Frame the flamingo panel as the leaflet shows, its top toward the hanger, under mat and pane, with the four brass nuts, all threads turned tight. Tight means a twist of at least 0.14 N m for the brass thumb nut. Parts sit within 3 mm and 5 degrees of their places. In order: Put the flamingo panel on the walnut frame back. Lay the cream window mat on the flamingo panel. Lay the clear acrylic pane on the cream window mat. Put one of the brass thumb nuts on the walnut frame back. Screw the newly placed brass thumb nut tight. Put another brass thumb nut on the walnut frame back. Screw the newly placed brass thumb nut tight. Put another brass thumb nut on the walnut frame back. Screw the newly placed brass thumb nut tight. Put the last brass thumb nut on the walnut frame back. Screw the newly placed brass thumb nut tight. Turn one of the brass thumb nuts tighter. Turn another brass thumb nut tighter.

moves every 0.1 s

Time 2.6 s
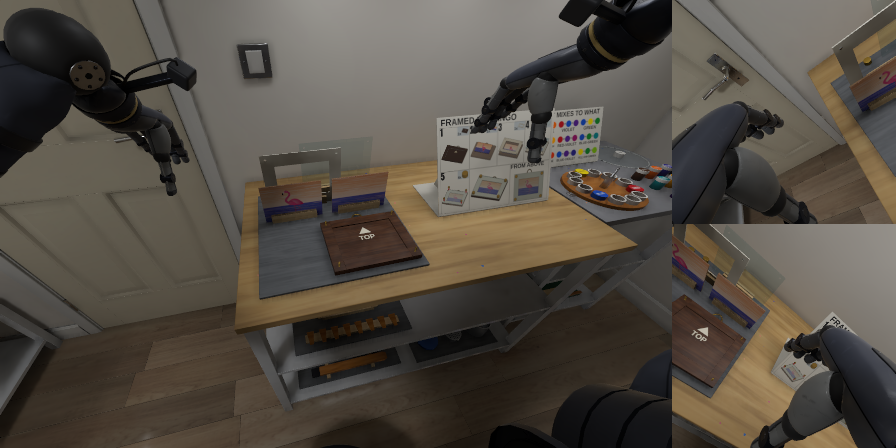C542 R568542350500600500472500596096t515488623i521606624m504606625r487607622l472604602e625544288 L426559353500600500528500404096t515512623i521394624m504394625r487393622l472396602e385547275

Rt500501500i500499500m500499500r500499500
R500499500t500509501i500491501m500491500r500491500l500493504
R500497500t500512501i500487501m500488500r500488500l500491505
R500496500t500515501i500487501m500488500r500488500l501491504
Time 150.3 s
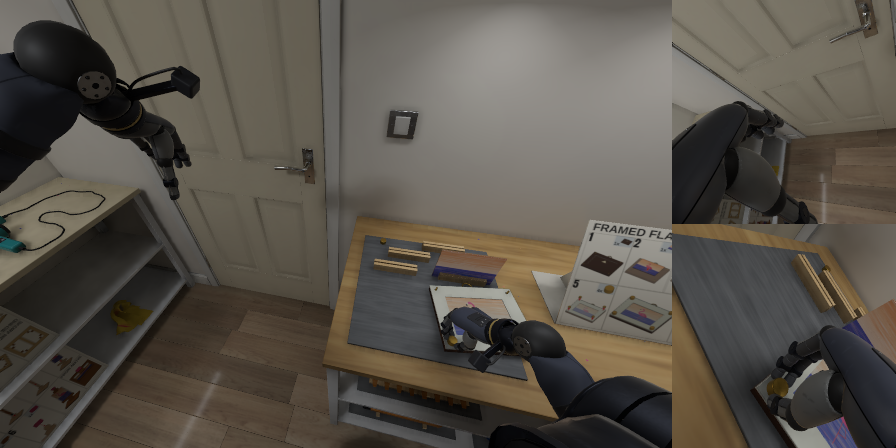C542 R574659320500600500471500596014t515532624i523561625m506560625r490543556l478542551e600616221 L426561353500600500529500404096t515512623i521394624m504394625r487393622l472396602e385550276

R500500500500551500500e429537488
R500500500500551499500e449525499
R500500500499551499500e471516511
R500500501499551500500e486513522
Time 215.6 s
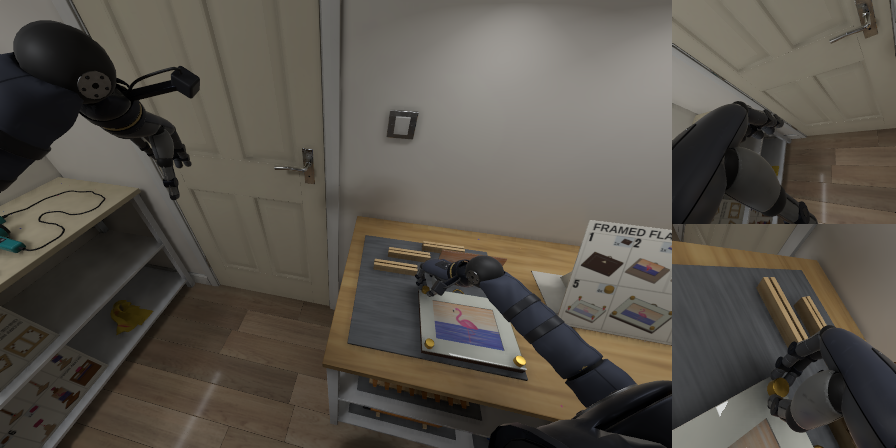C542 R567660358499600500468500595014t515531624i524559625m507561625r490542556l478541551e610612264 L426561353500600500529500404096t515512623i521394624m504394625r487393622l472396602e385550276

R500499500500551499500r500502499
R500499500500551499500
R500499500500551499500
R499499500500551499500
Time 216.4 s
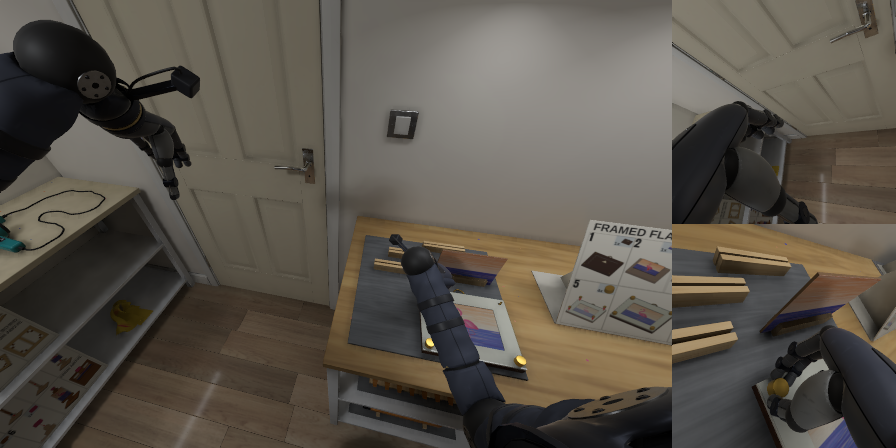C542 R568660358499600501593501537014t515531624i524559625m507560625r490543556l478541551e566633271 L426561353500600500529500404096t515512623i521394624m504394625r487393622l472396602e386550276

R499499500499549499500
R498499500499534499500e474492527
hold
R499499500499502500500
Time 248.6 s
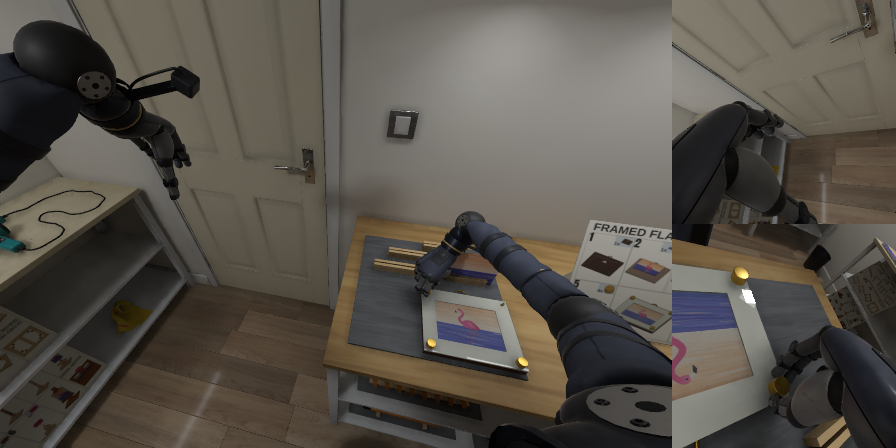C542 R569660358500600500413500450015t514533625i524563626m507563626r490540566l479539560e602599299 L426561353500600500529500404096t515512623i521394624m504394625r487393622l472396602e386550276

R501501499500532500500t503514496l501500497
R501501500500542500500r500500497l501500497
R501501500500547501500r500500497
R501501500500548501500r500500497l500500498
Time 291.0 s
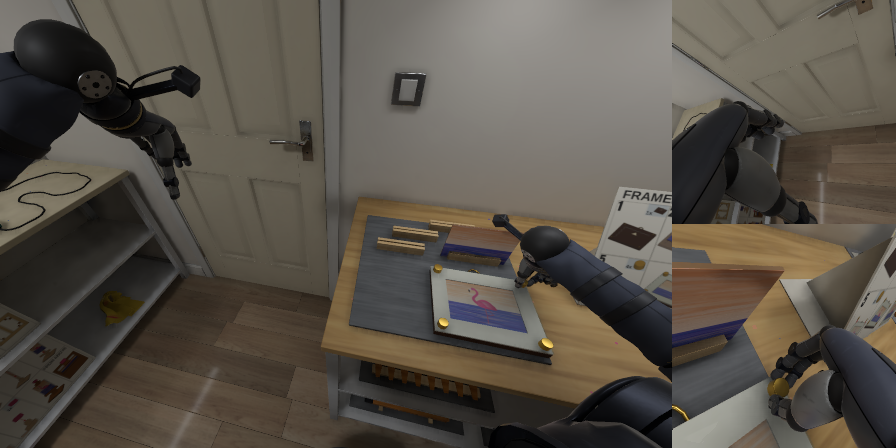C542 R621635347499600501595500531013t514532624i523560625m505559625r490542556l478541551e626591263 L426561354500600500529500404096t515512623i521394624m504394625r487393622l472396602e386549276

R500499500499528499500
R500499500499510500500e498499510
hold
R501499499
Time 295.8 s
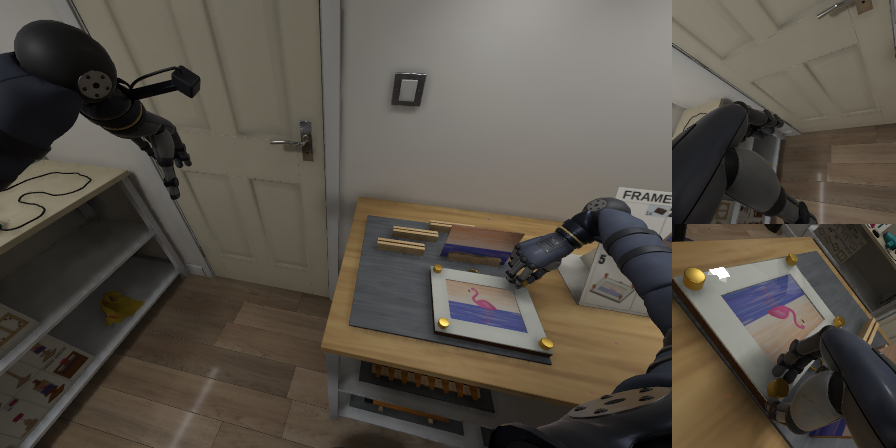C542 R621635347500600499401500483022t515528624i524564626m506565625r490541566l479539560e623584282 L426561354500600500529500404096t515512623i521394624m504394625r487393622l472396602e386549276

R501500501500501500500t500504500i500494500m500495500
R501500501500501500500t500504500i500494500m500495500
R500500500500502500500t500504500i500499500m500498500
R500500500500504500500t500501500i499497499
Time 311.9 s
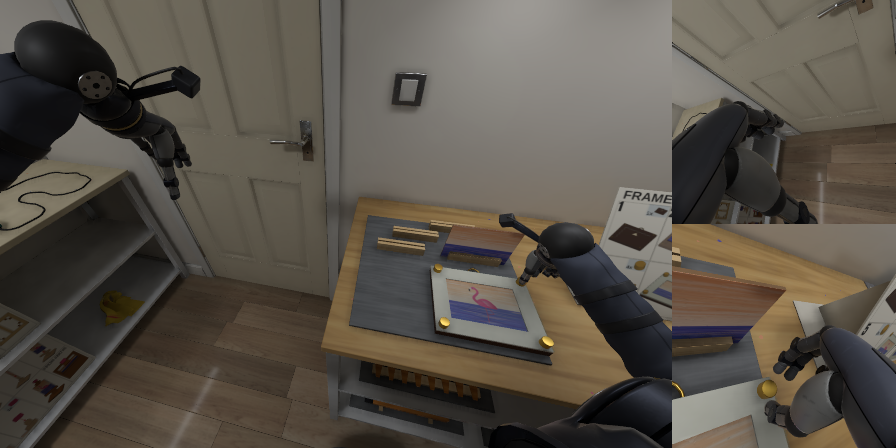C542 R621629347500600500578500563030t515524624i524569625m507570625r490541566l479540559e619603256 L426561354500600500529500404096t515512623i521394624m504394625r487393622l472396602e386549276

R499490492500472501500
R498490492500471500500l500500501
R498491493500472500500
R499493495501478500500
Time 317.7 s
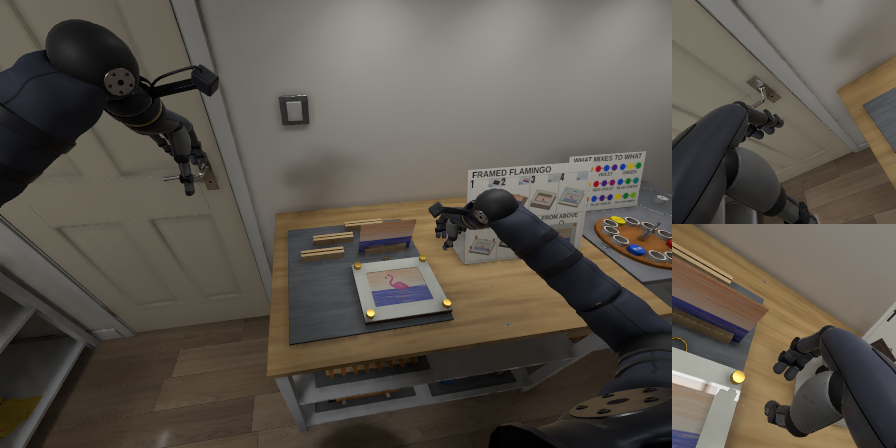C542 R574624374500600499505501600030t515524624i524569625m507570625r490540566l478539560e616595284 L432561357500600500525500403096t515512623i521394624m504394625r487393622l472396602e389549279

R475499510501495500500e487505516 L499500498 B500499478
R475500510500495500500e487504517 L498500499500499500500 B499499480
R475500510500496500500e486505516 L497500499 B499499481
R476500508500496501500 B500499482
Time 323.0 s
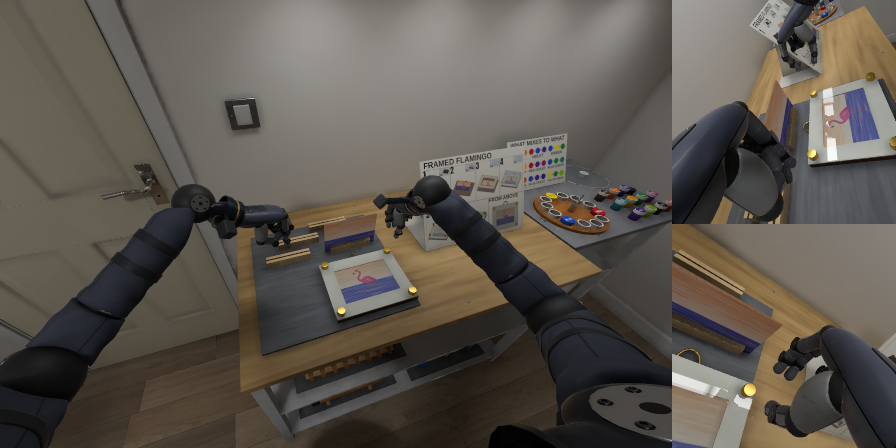C542 R542624384500600500486500599030t515524624i524569625m507570625r490540566l478539560e595602302 L471613358530595502423525441000t521456580i517452625m506457575r490460566l478461560e402593277

L526533500515512486500
L523531500515508488500
L519529500514504490500
L515525500512501492500
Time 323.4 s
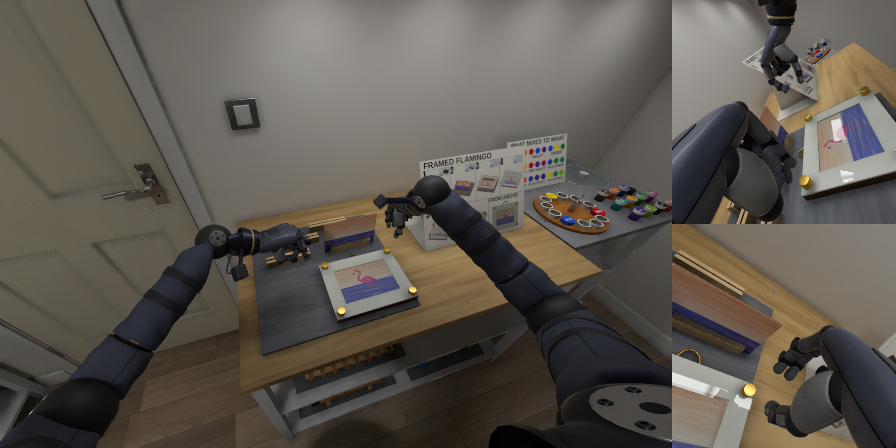C542 R542624384500600500486500599030t515524624i524569625m507570625r490540566l478539560e595602303 L481626358546587517424549457000t521456580i517452625m506457575r490460566l478461560e409608271

L512521500510500493500
L508518500508500495500
L506513500506499497500
L503508500504499498500
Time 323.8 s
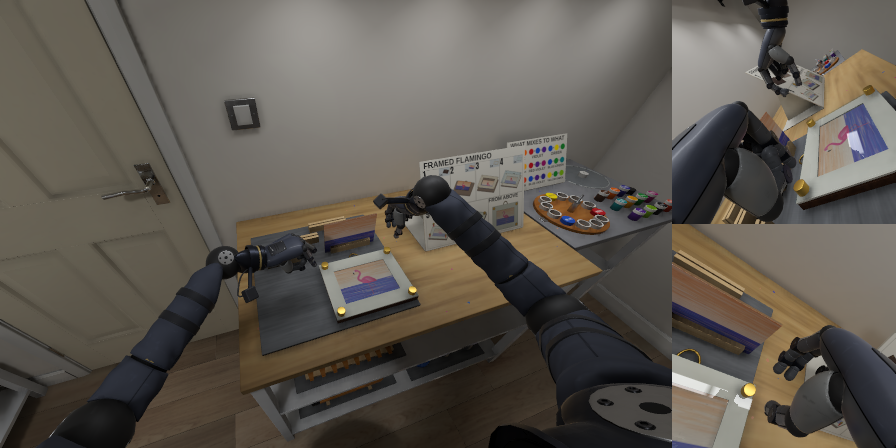C542 R542624385500600500486500599030t515524624i524569625m507570625r490540566l478539560e595602303 L484633359551581527428558462000t521456580i517452625m506457575r490460566l478461560e414615266

hold
hold
L501501500
L506507502
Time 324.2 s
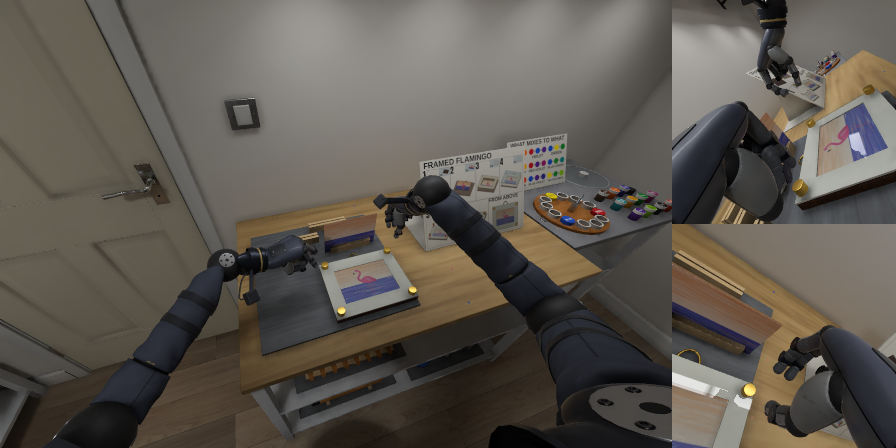C542 R542624385500600500486500599030t515524624i524569625m507570625r490540566l478539560e595602303 L485634359552581528428559462000t521456580i517452625m506457575r490460566l478461560e415616265

L511514505
L516522508
L519527510
L516526508500499500500
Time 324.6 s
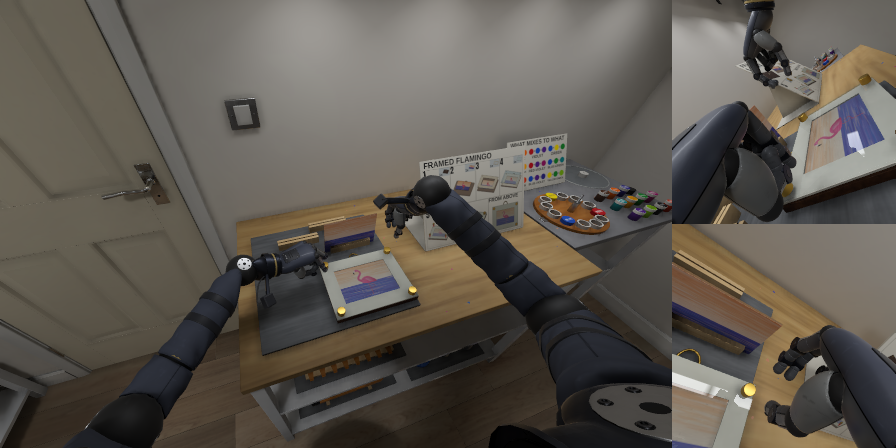C542 R542624384500600500486500599030t515524624i524569625m507570625r490540566l478539560e595602303 L492644363552581527428559462000t521456580i517452625m506457575r490460566l478461560e423617268

L510522505
L503517502
L500512500
L500506500
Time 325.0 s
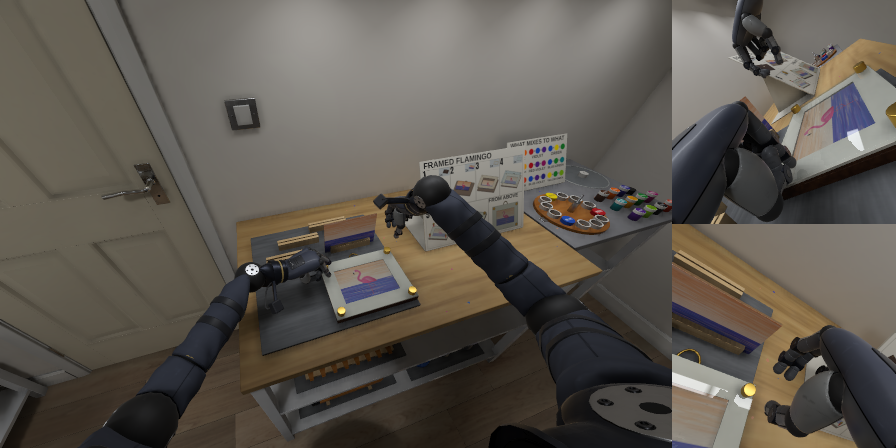C542 R542624385500600500486500599030t515524624i524569625m507570625r490540566l478539560e595602303 L493650364552581528429559462000t521456580i517452625m506457575r490460566l478461560e428618269

L500502500
hold
hold
L500501500
L500504500
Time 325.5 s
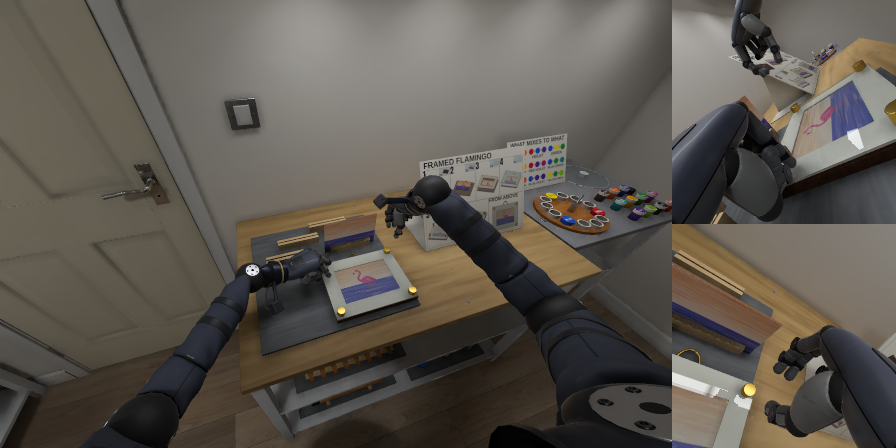C542 R542624385500600500486500599030t515524624i524569625m507570625r490540566l478539560e595602303 L493651364552581528429559462000t521456580i517452625m506457575r490460566l478461560e429618269

L500506500
L500507499
L500509499i500501500
L500510500
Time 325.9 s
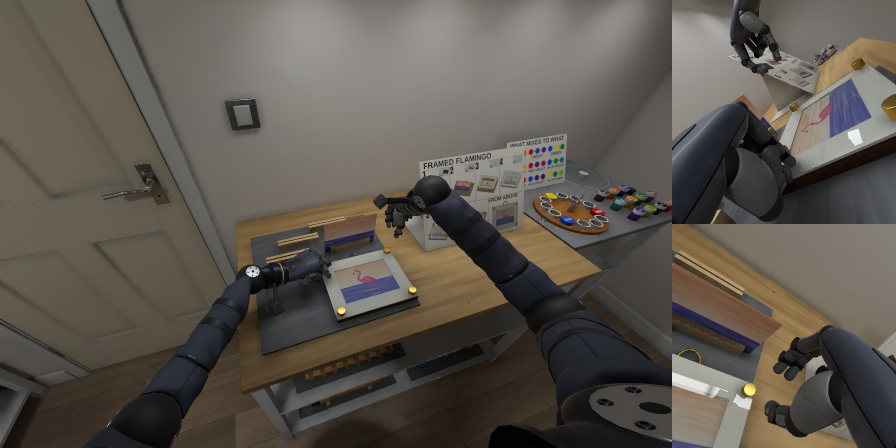C542 R542624385500600500486500599030t515524624i524569625m507570625r490540566l478539560e595602303 L493652364552580528429559462000t521456580i517450625m506457575r490460566l478461560e430618269

L500512500
L500513500i500503499
hold
L501513500
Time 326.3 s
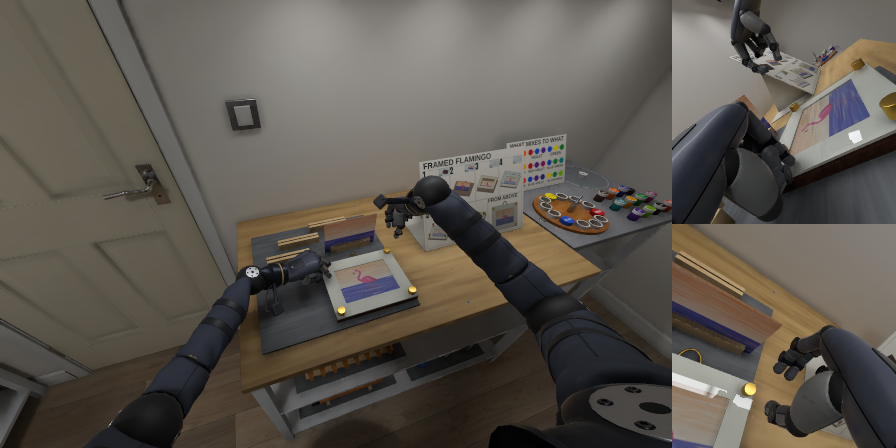C542 R542623385500600500486500599030t515524624i524569625m507570625r490540566l478539560e596602304 L493652364553580529430560462000t521456580i517449626m506457575r490460566l478461560e430618270

Li500505498
Li501506498
Li501505498
R500500503500497500500t500497500i500503500m500503500 Li501508497
R500498504500491500500 L501515500
R500499504500482500500
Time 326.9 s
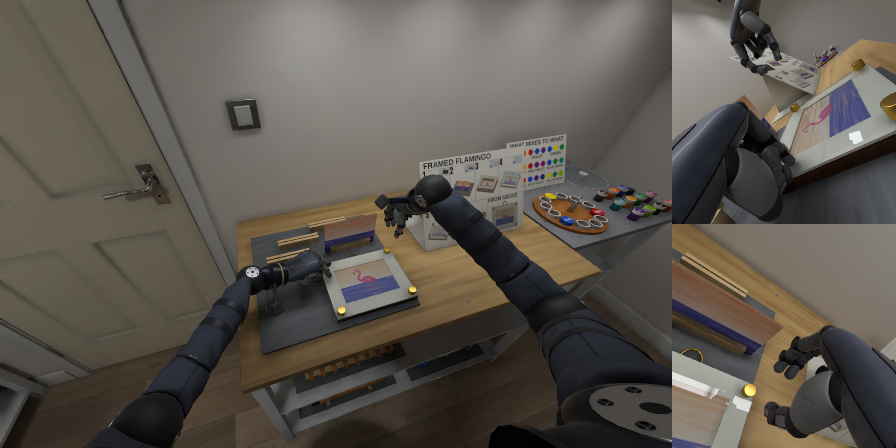C542 R542623385500600500480500598035t515522624i524571625m507572625r490540566l478539560e596601304 L493652365553580529430560462000t521456580i517449625m506457575r490460566l478461560e430618270

R500503505500472500500 Li501508497
R501508507499466500500 Li501509497
R501513508499464500500
R500517507500464500500 Li501509497
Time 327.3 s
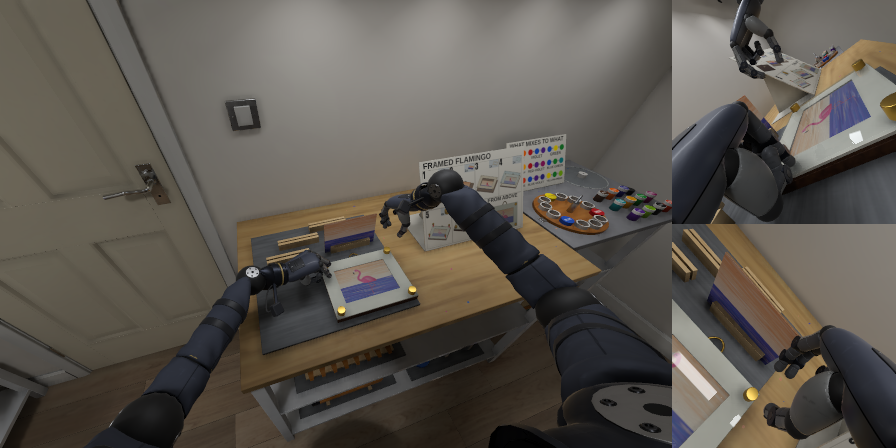C542 R542625387501600499438501578036t515521624i524572625m507573625r490540566l478539560e598598305 L493652365553580529430561462000t521456580i517450625m506457575r490460566l478461560e430618270

R500519507500463501500 Li502509497
R500521507500463501500 Li502509496
R500522507500463500500 Li502510496
R499522507500464500500 Li501510496
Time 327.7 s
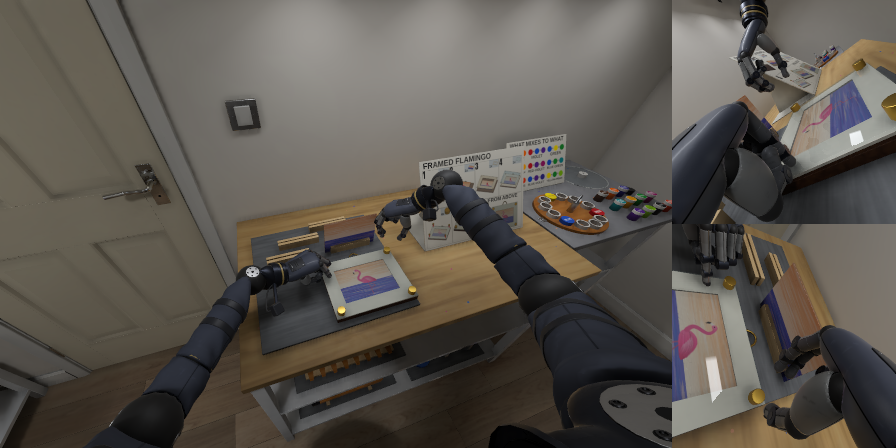C542 R542634389500600500406500534036t515521624i524572625m507573625r490540566l478539560e591596311 L493652365553580529430560462000t521456580i517450625m506457575r490460566l478461560e430618270

R499522507500465500500
R500522506500473500500 Li502511496
R500521504500485500500 Li501509497
R501520502500494499500 Li502511496
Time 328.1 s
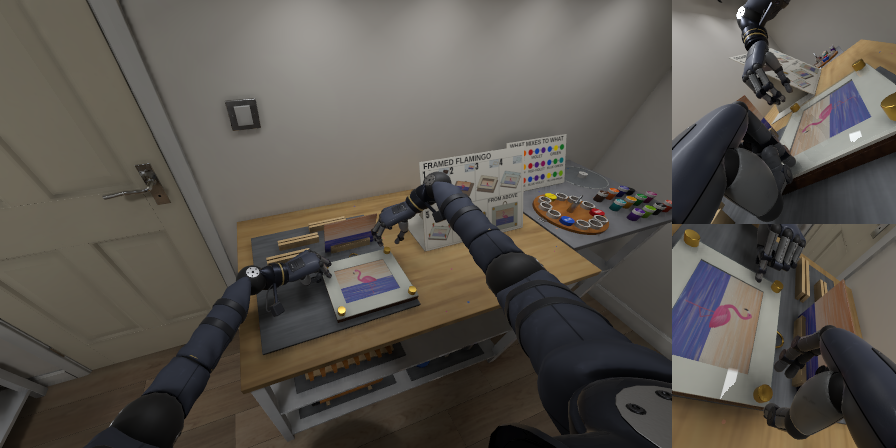C542 R542642390500600500400500496036t515521624i524572625m507573625r490540566l478539560e580593319 L494652365553580529430561462000t521456580i517450625m506457575r490460566l478461560e430618270

R501518502
R501515502 Li502511496
R500514502
R500511502 Li502511496
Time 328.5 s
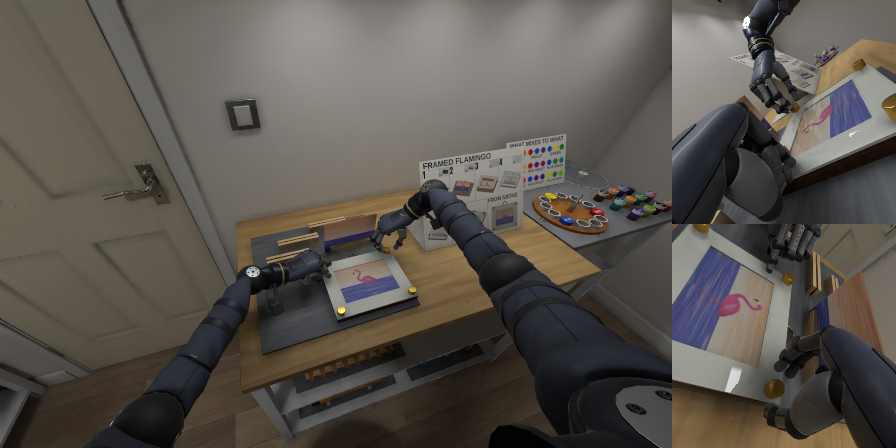C542 R542648390500600500400500494036t515521624i524572625m507573625r490540566l478539560e578594319 L494652365553580529430560462000t521456580i517451625m506457575r490460566l478461560e430618270

R500506502
hold
hold
hold
Li501511495
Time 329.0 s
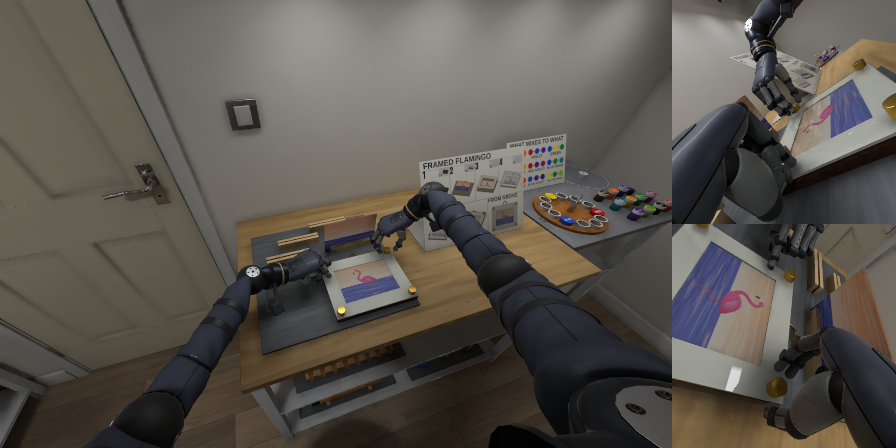C542 R542650390501600500400501495036t515521624i524572625m507573625r490540566l478539560e577594319 L494652365553580529430560462000t521456580i518451625m506457575r490460566l478461560e430618270

R500502503
R500503504 L499516499i502512495
Li502511496
R500502503500500500500
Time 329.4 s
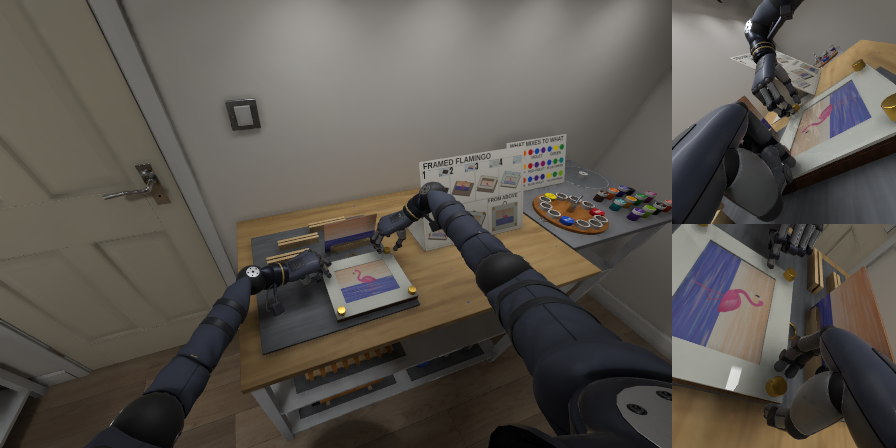C542 R542650391501600500400501495036t515521624i524572625m507573625r490540566l478539560e577594320 L494652365553580529430561462000t521456580i517451625m506457575r490460566l478461560e430618270

Li502513495
hold
Rt500505500i500495500m500496500 L499516499
hold
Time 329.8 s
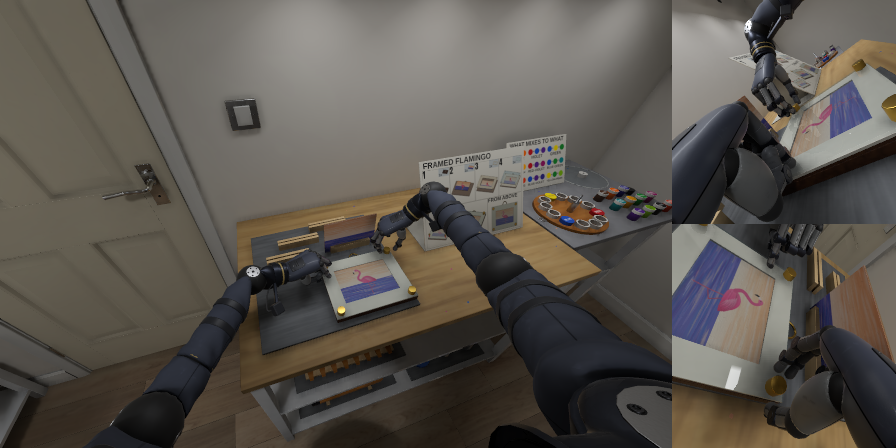C542 R542650391500600500400501495031t515524624i524569625m507571625r490540566l478539560e577594320 L494652365553580529430561462000t521456580i517452625m506457575r490460566l478461560e430618270

R500502501500500501500t500505500i500495500m500496500
R500503501t500504500i500495500m500496500
Rt500503500i500495500m500496500
R499503501499501500500t500503500i500495500m500496500
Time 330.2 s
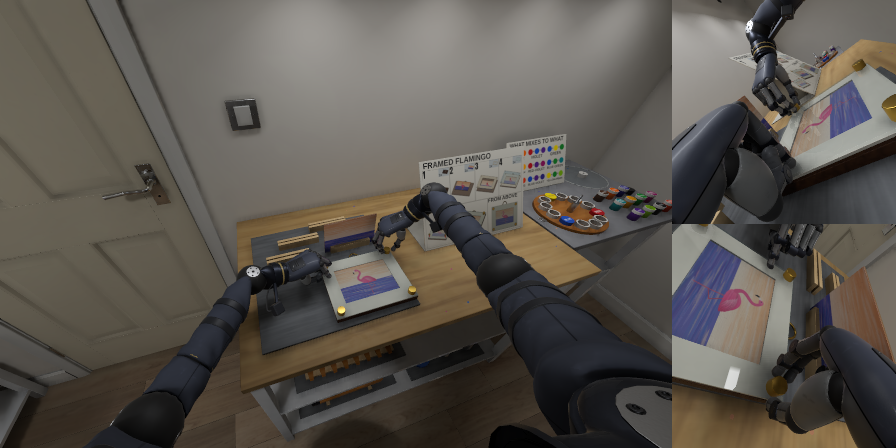C542 R542650391499600500400499495021t515528624i524564626m507565625r490540566l478539560e577594319 L494652365553580529430560462000t521456580i517452625m506457575r490460566l478461560e430618270

Rt500503500i500500499m500496500
Rt500504500i500501500m500496500
Rt500504500m500496500
Rt500499500m499500500
Rt501508498i499496499m499496498r500500499l501500499
Rt501515495i499493498m500493497r500500497l501500497
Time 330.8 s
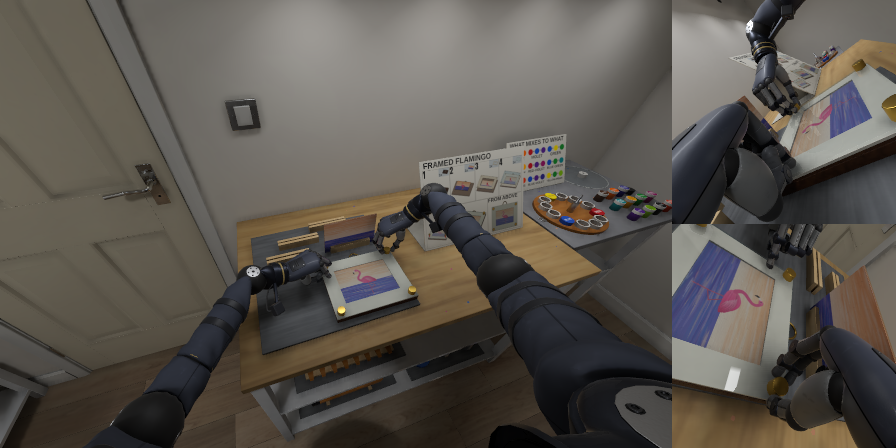C542 R542650390500600500400500496017t515531624i524564625m506562625r490540566l479539560e577594319 L494652365553580529430560462000t521456580i517452624m506457575r490460566l478461560e430618270

R500502502500505500500t501517494i499492497m500492496
R500502502500521500500t502518493i499491497m500491496r500500497l501500497
R500501502500537500500t502519493r500500497
R500501502500545500500t503521492i498491497m499490496l500500498
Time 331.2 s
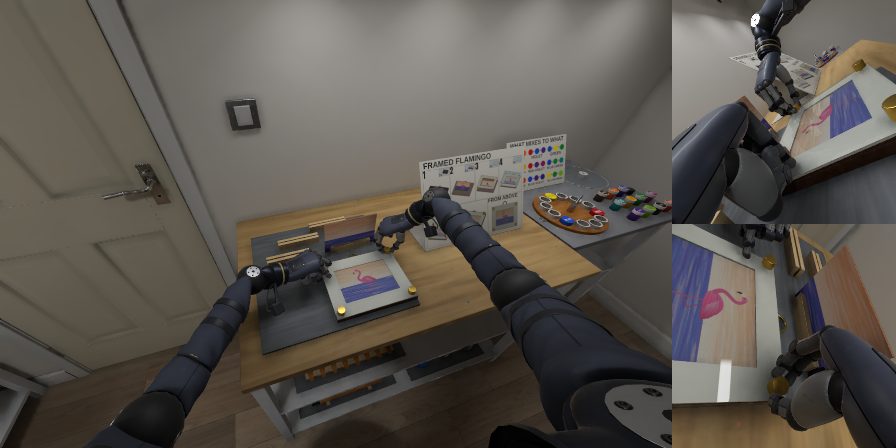C542 R542651390500600500403500525013t515533623i524562625m506561624r490540562l479540556e585600312 L494652365553580529430561462000t521456580i517452624m506457575r490460566l478461560e430618270

R500501502500544500500r500500497l500500498
R499501502500529501500t504519493l500500498 Li502511496
Rr500501497l500501498
R499501503500502500500t504520493i498490497l500501498
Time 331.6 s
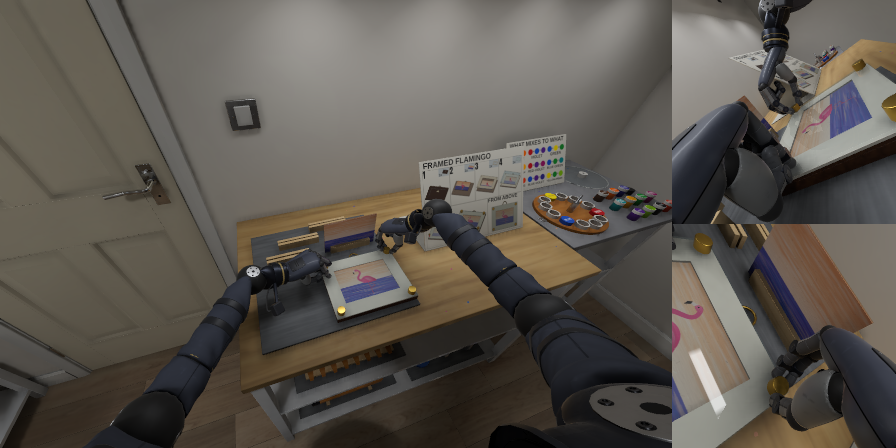C542 R542650390499600500422499562013t514534623i524562625m506561625r490540559l479540553e592604304 L494652365553580529430560462000t521456580i517453624m506457575r490460566l478461560e430618270

Rt505523491i498489496m500489495r500501498l500501498
Rt505526489i498487495m500488494r500501498
R499501503500502500500t505528488m500487494l500501499
R500501503499517500500r500501499
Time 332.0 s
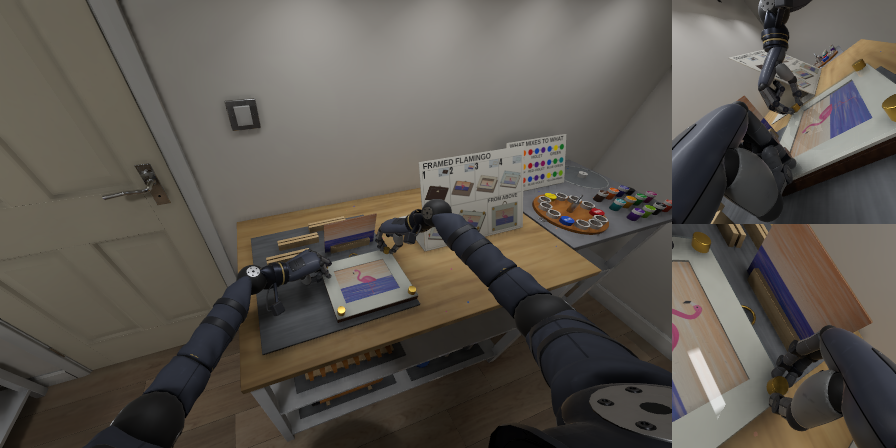C542 R542651390500600501423500564012t514534623i524562625m506560624r490541556l478541551e592604304 L494652365553580529430560462000t521456580i517453624m506457575r490460566l478461560e430618270

R500501502499534500500r500502499 Li502510496
R499501502500543500500
R499501502500543500500t506521492i498490497m499490496
R500501503500528500500t507522492 Li501509496
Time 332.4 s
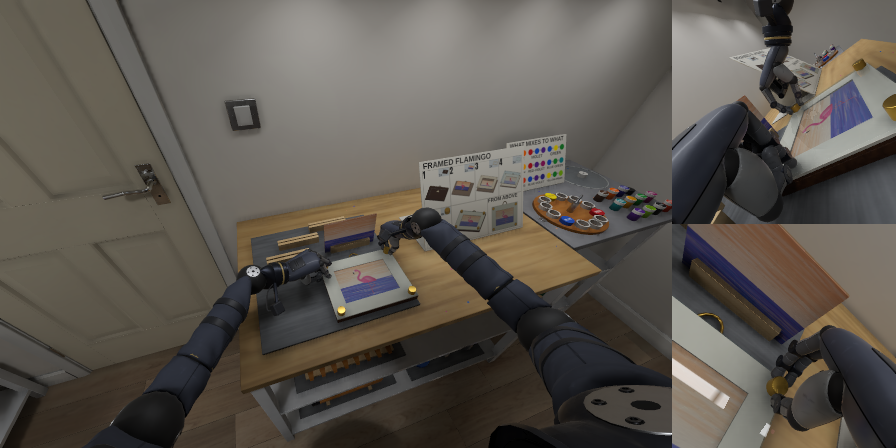C542 R542651390500600500468500595012t512534623i524561624m506560625r490543556l478542551e592609300 L494652365553580529430560462000t521456580i518453624m506457575r490460566l478461560e430618270

R500501503500511500500t509525490i497489497m499488495
Rt510528488i497487495
L499517498
R499501503500500500500 Li501509496
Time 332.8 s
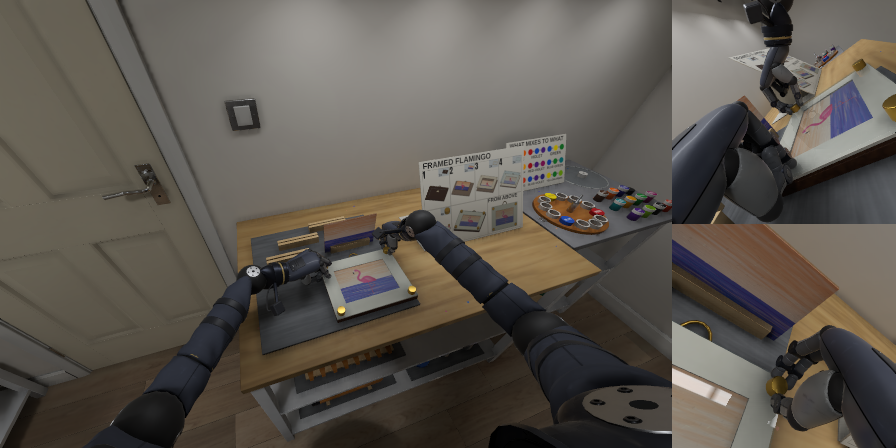C542 R542651390500600500477499597010t512534623i524561625m505557624r490543556l478542551e591610299 L494652365553580529430560462000t521456580i518453624m506457575r490460566l478461560e430618270

Rt508523491i497489496m500493496
Rt503509498i499496499m500497499 Li501508497
R499500503499499500500t500499500i500501500m500501500 Li501510496
R499500503499496500500t500498500i500502500m500502500
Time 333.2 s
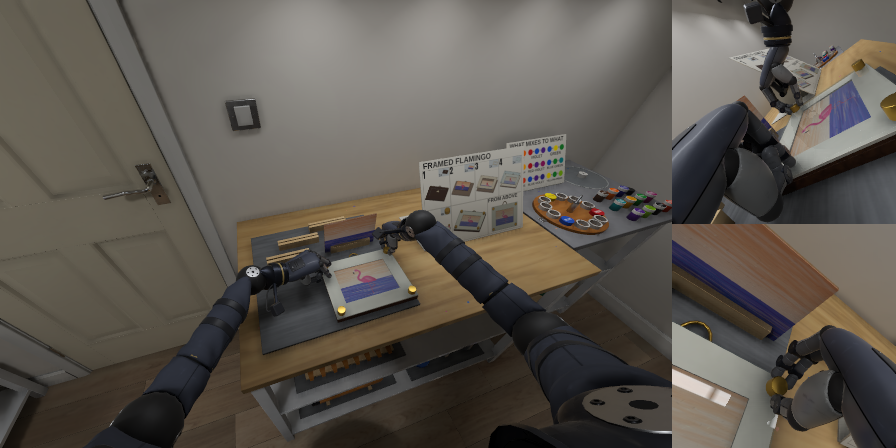C542 R542650390500600501477499597013t512532624i524562625m505559625r490543556l478542551e591610299 L493652365553580529430561462000t521456580i517451625m506457575r490460566l478461560e430618270

R499500502500491500500t500498500i500503500m500503500 Li502511495
R499500501500481500500t500497500i500504500m500504500
R499501501499472500500t502495500i500504500m500508500r500499502l500500502
R500502502499479500500t503496500m501508500r500498506l500499503 Li503514494
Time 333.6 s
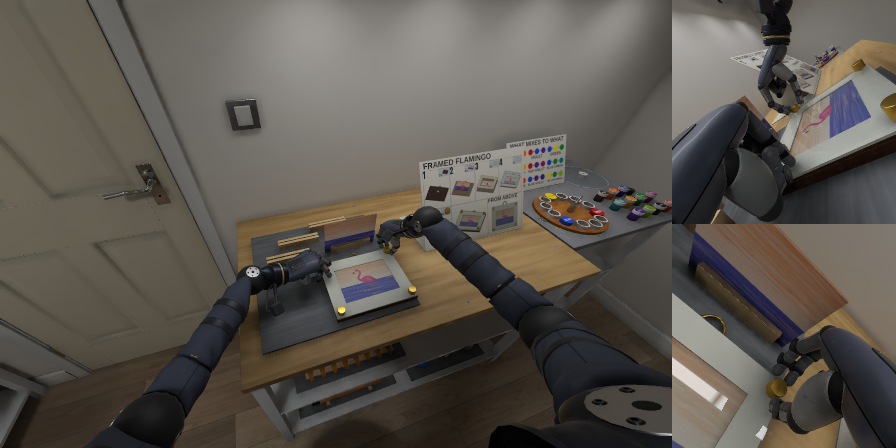C542 R542649390500600500452500588022t512528624i524567625m505564625r490543556l478542551e594606301 L494652365553579529430561463000t521456580i517450625m506457575r490460566l478461560e430618270

R501502502500491500500m501504500r500499505l501497504 Li502513494
Rr500499503l501498505 Li501514494
Rr500498504l500500503 Li500513495
R500502502m500500501l500500503 Li503514494
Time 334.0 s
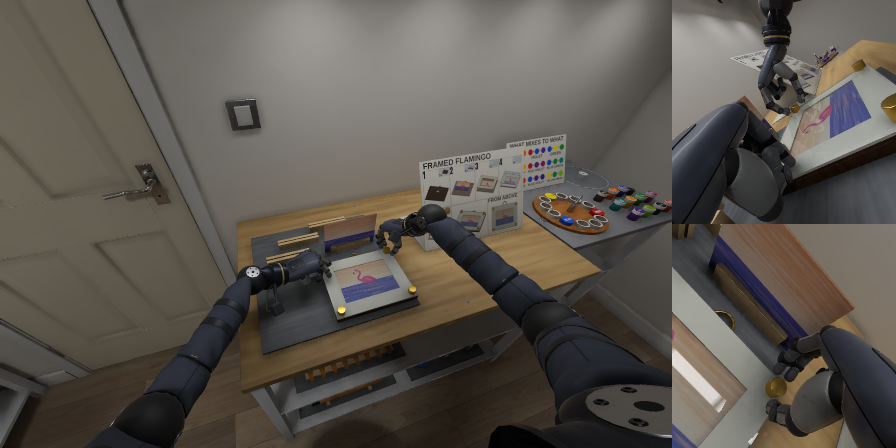C542 R542649390500600501445499584027t514526624i524568625m506568625r490540562l479539557e594605302 L493652365553579529430561462000t521456580i517450625m506457575r490460566l478461560e430618270

Li502513495
R499503503r500500502 Li502514494
R499503502l500500501
R500503502r500501501
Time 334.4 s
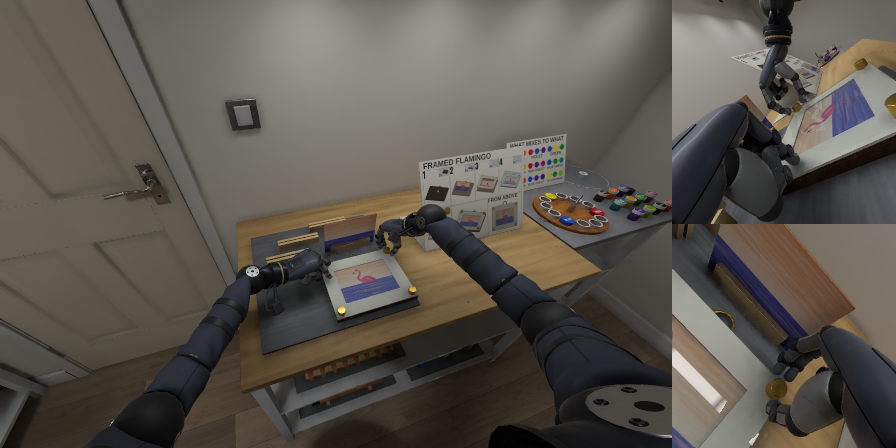C542 R542650390500600501445499584027t514526624i524568625m506569626r490539565l478539559e594606301 L493652365553579530430561462000t521456580i526452625m506457575r490460566l478461560e430618270

Li494513494
hold
L500518496i494512494
Rt501503501i499496501m500495500
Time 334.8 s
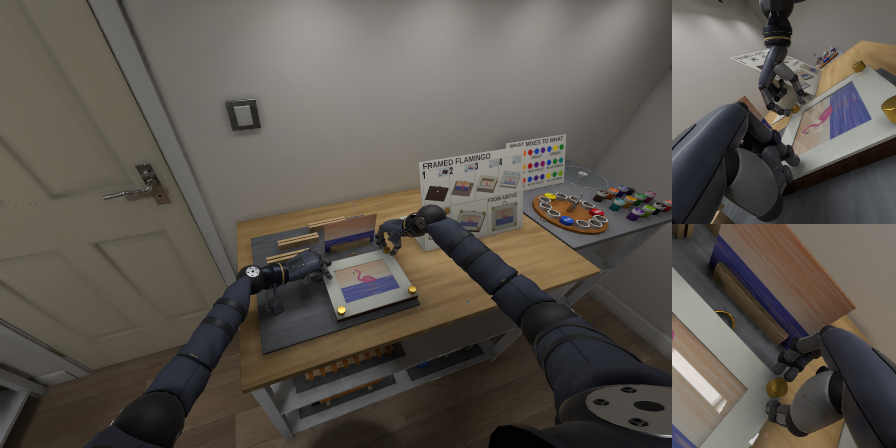C542 R542650390500600501445499584027t514526624i524568625m506569626r490540566l478539559e594606302 L494652365554579528430561462000t521456580i520452625m506457575r490460566l478461560e430618270

R500503503
R500504503t500504500i500495500m500494500
Rt500505500i500493500m500494500 L497517501
R499504502t500505500i500497500m500494500
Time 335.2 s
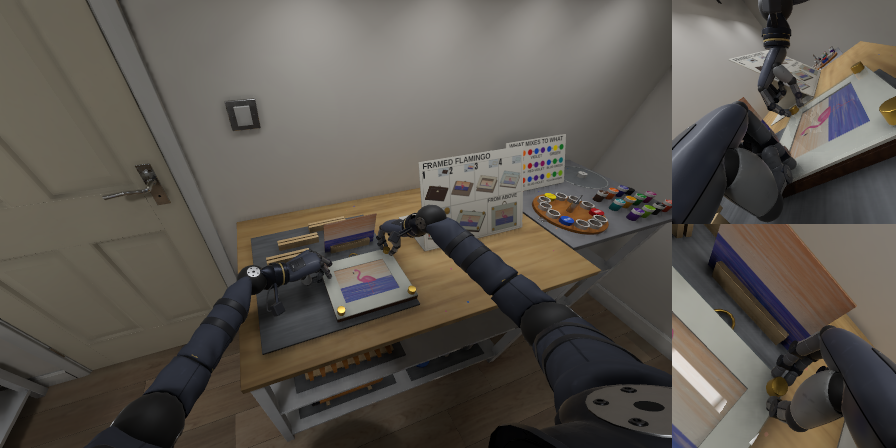C542 R542650390500600501445499584018t515530624i524563626m506562626r490540566l478539559e594606302 L494652365554579529430561463000t521456580i517453624m506457575r490460566l478461560e430618270

R500504502499501500500t500505500i500499499m500499499
R500504502t501509497i499493497m500495497
Rt502520492i498486495m500489494r500500497l501500498
Rt504529486i497481493m499484492
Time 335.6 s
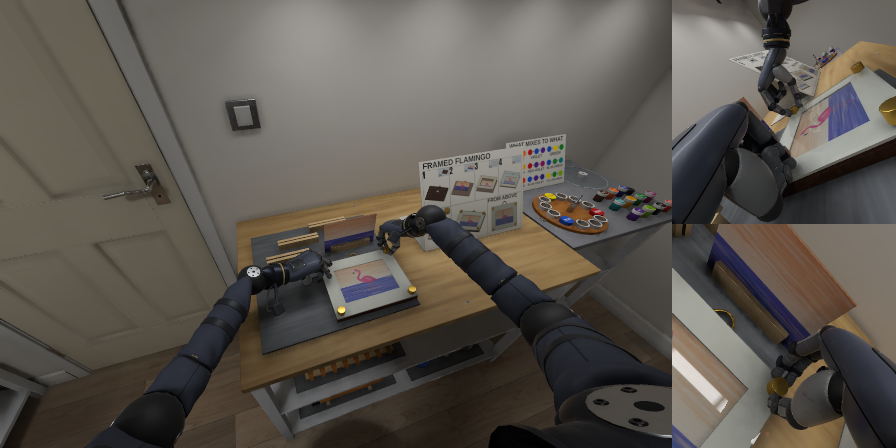C542 R542650391500600500446500584014t515533624i524562625m506560625r490540565l479539559e593606302 L494652365554579529430561463000t521456580i517453624m506457575r490460566l478461560e430618270

Rt504529488i497482494m499485493r500500497l501501497
R500503502500509500500r500500497
R500503502499527500500m500487494l500500498
R500503502499541499500t505529487r499500497l500500498
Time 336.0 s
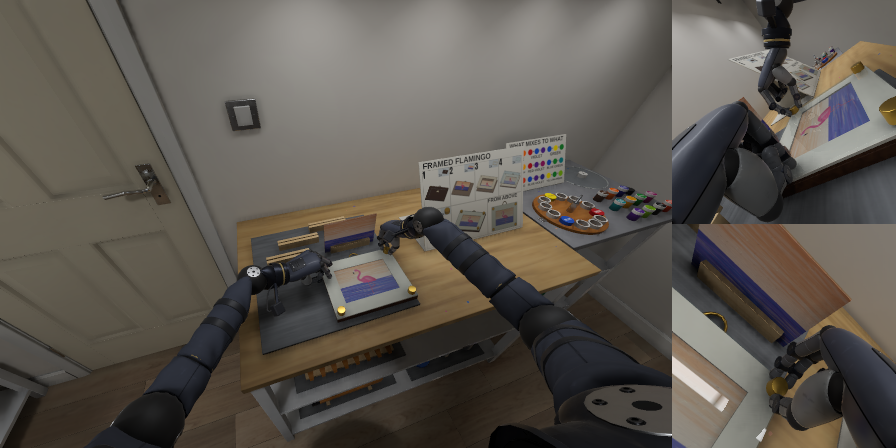C542 R542650391499600500462499592011t513533624i525560625m505559625r491540561l479540556e593608300 L494652365554579529430561463000t521456580i517453624m506457575r490460566l478461560e430618270

R499503502499547499500 Li502512495
R500503503500541500500t509528488r500501497l500501498
R500503503500523499500 Li502512495
R501502503499508499500t515527488m500486493r500501498l500501498
